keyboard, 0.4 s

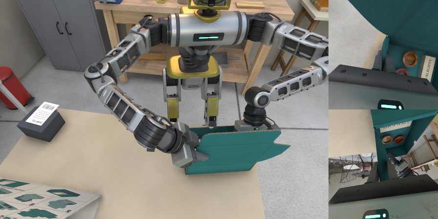R 110 515 272, 70 71 12, -14 -3 99, 22. L 303 624 330, 3 88 -47, -100 -1 -7, 9. Base. Camera 681, -1 76 65, 100 1 0

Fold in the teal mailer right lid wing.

R> w1 x12 L> x9
